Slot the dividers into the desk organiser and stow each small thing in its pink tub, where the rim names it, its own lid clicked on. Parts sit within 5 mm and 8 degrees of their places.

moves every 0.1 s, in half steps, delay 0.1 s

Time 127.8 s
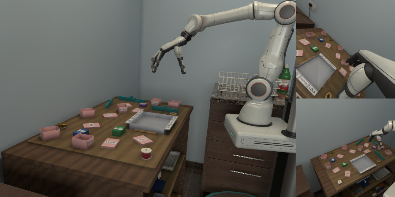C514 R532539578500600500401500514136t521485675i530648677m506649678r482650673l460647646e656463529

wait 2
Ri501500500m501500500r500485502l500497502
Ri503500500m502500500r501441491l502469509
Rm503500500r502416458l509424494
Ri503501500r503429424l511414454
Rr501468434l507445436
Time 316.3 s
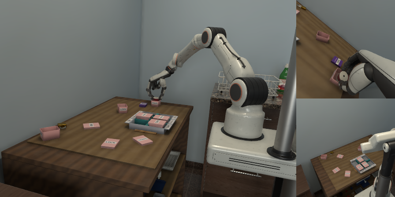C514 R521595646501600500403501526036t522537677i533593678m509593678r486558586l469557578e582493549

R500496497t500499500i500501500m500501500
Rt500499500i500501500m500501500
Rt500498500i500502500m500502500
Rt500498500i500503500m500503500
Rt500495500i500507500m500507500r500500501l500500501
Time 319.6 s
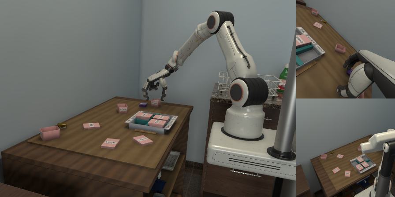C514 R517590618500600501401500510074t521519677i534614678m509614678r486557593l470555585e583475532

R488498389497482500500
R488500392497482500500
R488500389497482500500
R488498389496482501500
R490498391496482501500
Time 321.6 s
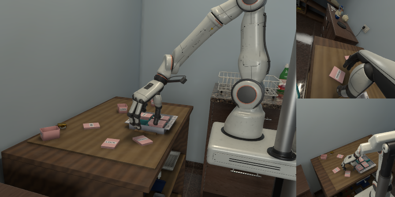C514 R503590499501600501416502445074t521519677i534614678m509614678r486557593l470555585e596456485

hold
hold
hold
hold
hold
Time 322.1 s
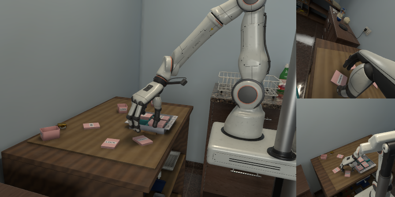C514 R502591495500600500418500443074t521519677i534614678m509614678r486557593l470555585e596456485

R500500503
hold
hold
hold
R491510504
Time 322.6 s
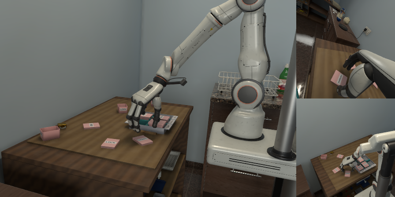C514 R502591495500600500418500443074t521519677i534614678m509614678r486557593l470555585e595457485

R480524507
R484546505
R496560501
R503556500
R503538500501500502500
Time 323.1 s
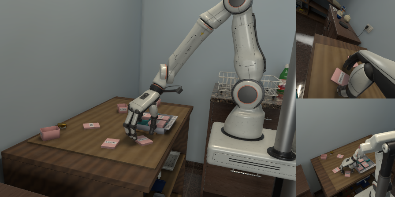C514 R499602496501600500418500443074t521519677i534614678m509614678r486557593l470555585e585458490

R503518500
hold
hold
Rt500503500i500497500m500497500
Rt500505500i500495500m500495500
hold
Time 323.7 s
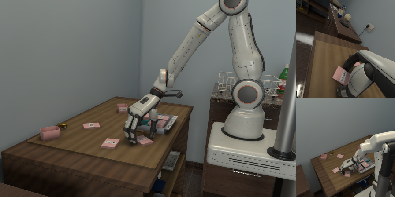C514 R499605496500600500418500443073t521519677i534613678m509613678r486557593l470555585e581459491

Ri500495500m500495500
Rt500505500i500494500m500495500
Rm500495500
Rt500505500i500494500m500495500
Rt500505500i500494500m500495500
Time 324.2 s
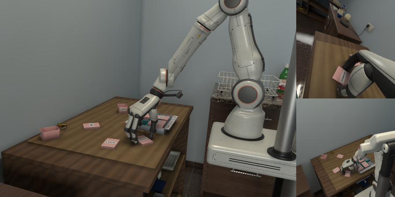C514 R499605496500600500418500443063t521521677i534607678m509605678r486557593l470555585e582459491

Rt500506500i500494500m500495500
Ri500494500m500495500
Rt500502500i500493500m500499500
Ri500493500
Rt500504499i500497499m500498499
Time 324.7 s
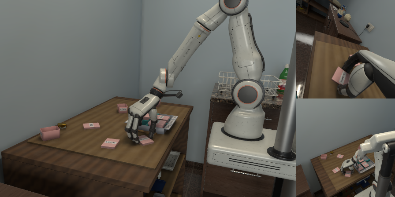C514 R499605496500600500417500444057t521523677i534601679m509600678r486557593l470555585e582459491

Rt500507499i499497499m500497499r499501498l501500498
R503502500i499498499r499501496l501501496
R503484500r500500496
R503460500r500500496l500501496
R504434509500502500500
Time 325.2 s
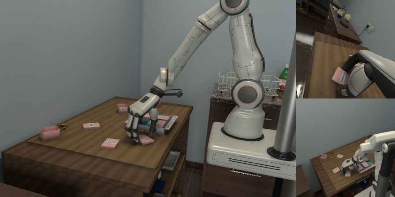C514 R499603496500600500418500443056t521523677i534600678m509600678r486557589l470556581e583459491

R505422524500504500500t501506499i500497499r500501497
R509438556500510500500
R513466589500514500500
R514486607500516500500
R515496608501518502500
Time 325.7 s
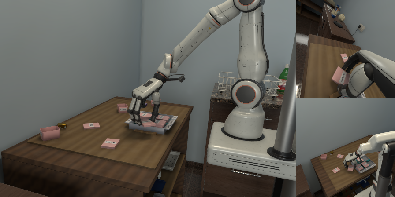C514 R501588510498600500413499451055t521523676i534600678m509600678r486558586l469557579e594457487

R516500607501518502500
R518502609503518500500
R515502608503518500500
R515500605503518500500
R516500607503518500500
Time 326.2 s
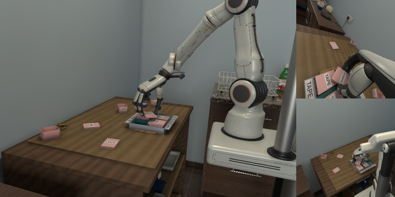C514 R505588537496600500407496465055t521523676i534600678m509600678r486558586l469557579e590458495

R516500607504518502500
R516500610504518502500
R515498605506518501500
R516498607506518501500
R517500604504518502500
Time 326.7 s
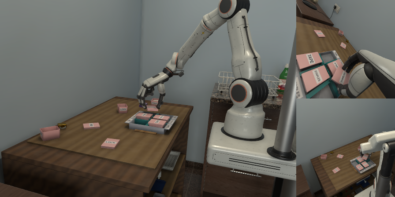C514 R509588567495600502402495481055t521523676i534600678m509600678r486558586l469557579e587462507

R515500605504518502500
R515498605504518502500
R515498605504518502500
R515498605504518502500
R514498604504518502500
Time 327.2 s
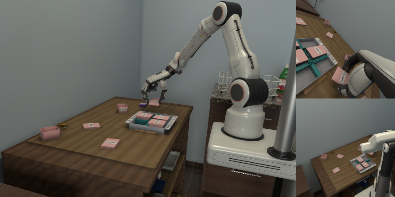C514 R514588599493600504400493499055t521523676i534600678m509600678r486558586l469557579e586468521

R514498604506520501500
R516498603506520501500
R516498603505518504500
R515498605505518504500
R515498601506518501500
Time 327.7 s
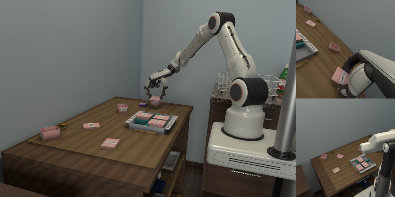C514 R518588628493600507402492516055t521523676i534600678m509600678r486558586l469557579e585477535

R510498582506514501500
R508496561506510501500
R506496532506506501500
R502496509
hold
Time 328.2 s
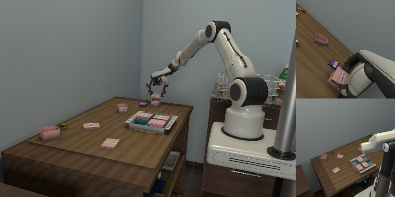C514 R521588645493599509404491526055t521523676i534600678m509600678r486558586l469557579e585486544

hold
hold
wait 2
R501498494
hold
hold
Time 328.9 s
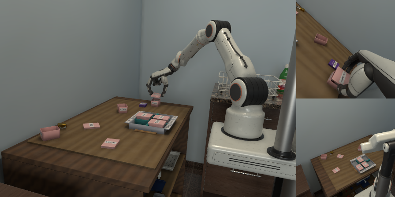C514 R521588645493599510404491526055t521523676i534600678m509600678r486558586l469557579e585485544

R500496497
hold
R499506498
R497520500503498500500
R497528500503496500500
R499524498
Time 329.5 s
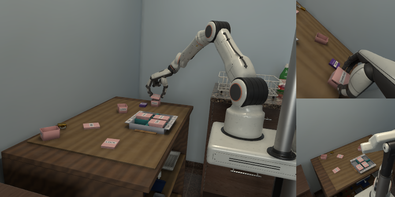C514 R520590645493599511404490525055t521523676i534600678m509600678r486558586l469557579e585486544

R498516501
R495504506
R493500508498500497500
R495504506488500491500
R498508504487500489500
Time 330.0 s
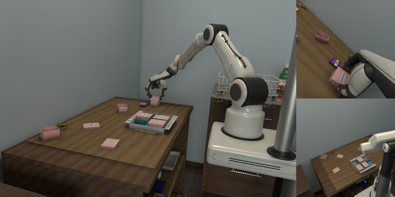C514 R519595647495599509403493524055t521523676i534600678m509600678r486558586l469557579e583489547

R500508500491502492500
R500502497495502496500
hold
R503500498
hold
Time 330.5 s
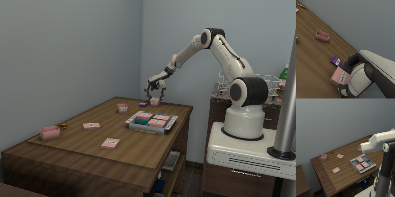C514 R519596647500600502403499525056t521523676i534600678m509600678r486558586l469557579e581494550

hold
R503500498497500500500t500503500i500498500
R505498496496500498500t500501500i500499500m500499500
R505498496496500498500t500499500i500501500m500501500
R504498495t500499500i500502500m500502500
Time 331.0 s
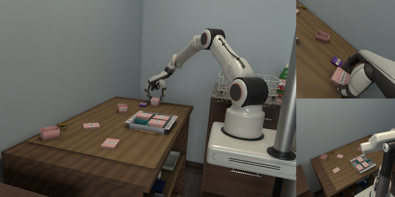C514 R519596647501600500403501525056t521523676i534601678m509600678r486558586l469557579e581495550

Rt500498500i500503500m500503500
R502500496t500497500i500503500m500503500
Rt500496500i500504500m500504500r500500501
R502500499t500499500i500506500m500507500r500500503l500500502
Rt500503500
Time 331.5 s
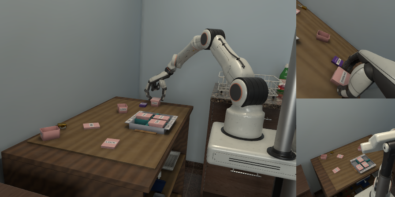C514 R520597646501600500403501525065t521519676i534606678m509605678r486558587l469557579e581495551

Rr500500503l500500502
Rt500503500r500500503l500500502
Rt500502500l500500502
Rt500503500i500497500m500497500r500499504l501499503
Rt500505500i500495500m500495500
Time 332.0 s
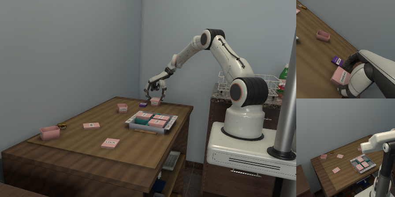C514 R520597646501600500403501525066t521523676i534609678m509610678r486558591l469557583e581495551

Rt500505500i500495500m500495500
Rt500504500i500494500m500495500
Rt500499500i500499500m500495500
Rt501506499i499496499m500497499r500500499
Rt502523496i498490498m500491497r500501496l500500497
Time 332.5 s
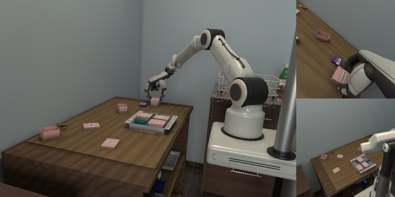C514 R520597646501600500403501525058t521525677i534604678m509603678r486557594l470556584e581495551

Rt503538490i498483496m499485494r500500496l501500496
R500500497t503541489i498481496m499482494r500500496l501501496
R500508497t503541488i498479495m499481494r499500496l501501496
R500516497r499500496
R502522496i498479495r500501496l500501497
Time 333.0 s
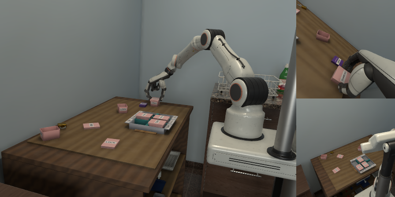C514 R519597646501600500403501525053t521529676i533603678m509603677r486557588l470557579e581495551

R502526496r500501496l500501497
R502528496
R502526496r500501496l500501497
R502514496
R502504496
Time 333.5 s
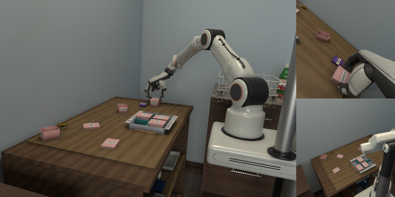C514 R519597646500600500403500525053t521529676i534603678m509603677r486558582l469558574e581495551

R502502496r499502498l500501498
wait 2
Rt504538490i498480496m499482495r500502499
R500500497t503536491i498481496m500483495
R500488497t503535491i498482496
R502472496t503534492m500484495
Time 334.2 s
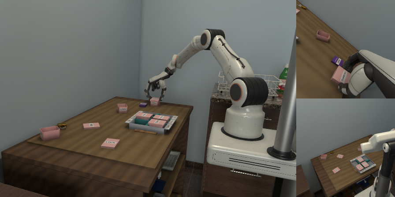C514 R519597646501600500403501525053t521528676i533603678m509603678r486561579l469559572e581495551

R503460498t503533492i498483496
R502462499
R502476499m499485495
Rt503532493i499484497
hold
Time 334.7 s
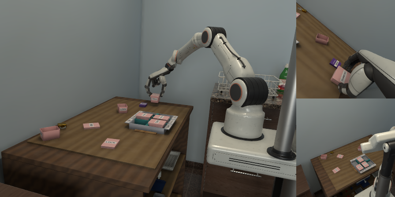C514 R520590646501600500403501525053t521528676i533603678m509603677r486561579l469559572e582492549

hold
R500480493500502500500
R501462487500508500500
R501460477501518502500
R501472464500528500500
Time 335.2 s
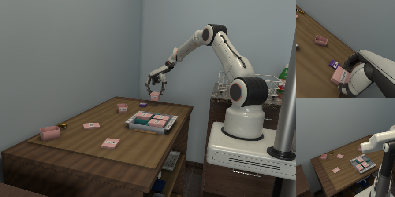C514 R520586645501600500404501528054t521528677i534603678m509603677r486561579l469559572e582490547

R500482456500534500500
R498486454502536499500
R501492454502536499500
R501494454500536500500
R501496454499536498500
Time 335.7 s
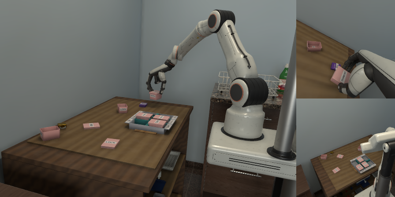C514 R519582634500600500420500560054t521528677i534603678m509603677r486561579l469559572e584475532

R500496456500534497500
R499498458500532497500
R499498461500530497500
R500498463500528497500
R500498466500526497500
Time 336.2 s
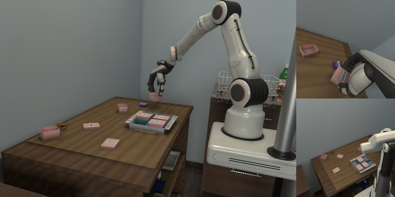C514 R519581623500600500443500582054t521528677i534603678m509603677r486561579l469559572e584467519

R499500468500524497500
R500500470499524498500
R500498470499526498500
R501498467500526497500
R500498463500530497500
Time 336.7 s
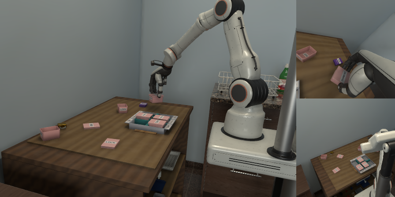C514 R519582614499600499465500594054t521528677i534603678m509603677r486561579l469559572e584464511

R500498460500534497500
R501498457500536497500
R501498457500538497500
R501500457500538497500
R501500457499536498500
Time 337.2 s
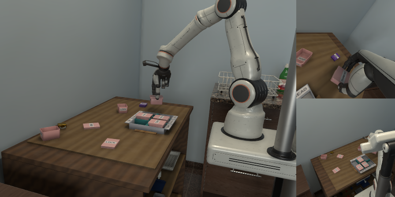C514 R518581603499600500498500600054t521528677i534603678m509603677r486561579l469559572e583462504

R500500460499534498500
R500500460499534498500t504532492m499485496
R500504466498528497500
R501504474498522497500
R501502487
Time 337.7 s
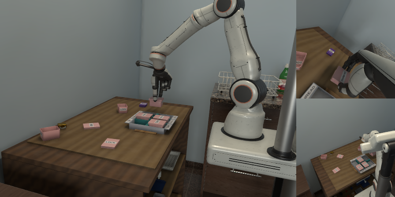C514 R518582593499600501528499596053t522528676i534603678m509603678r486561579l469559572e580462501

R501500494
R502500499499500498500
R503498500
hold
R500500500
R496514501
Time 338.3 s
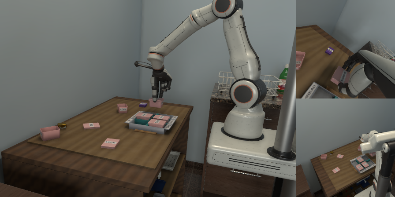C514 R518582592500600500531500595053t522528676i534603678m509603678r486561579l469559572e579462501

R491528502500498500500
R494540502
R498544501
R502542499
R503534498
